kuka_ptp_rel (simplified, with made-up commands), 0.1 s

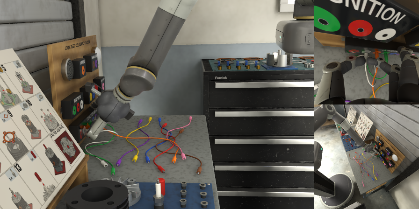R joints -52 74 -37 99 32 -15 103, 728 133 66, 69 -22 -69, 4 -94 34, 2, tips 0 -15 159, 30 95 177, 0 11 162, -30 96 176. Torso joints 903. Base. Camera 275 1131 411, 22 -94 -24, -97 -22 -3

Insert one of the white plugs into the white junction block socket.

GRIP(0.0)
